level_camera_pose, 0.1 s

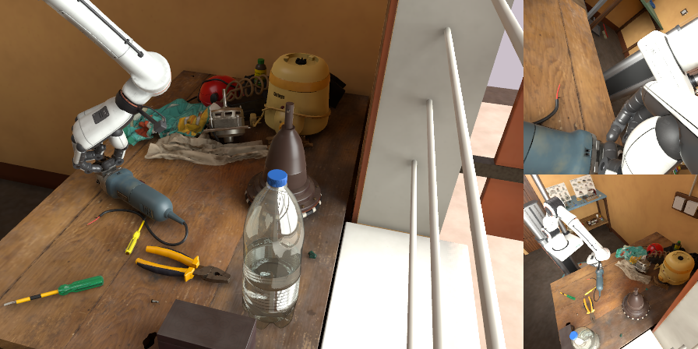R -380 685 1010, -14 96 25, -89 -1 -46, 0, tips 24 56 155, 26 78 158, 9 61 105, -14 57 94, -30 55 84. Base. Camera 1511, 2 56 83, 100 -3 0
R405671502486596525411499454000t500500500i500500500m500500500r500500500l500500500 B500500500

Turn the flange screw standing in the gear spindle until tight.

R405671502493596528402499480000t500501499i500497498
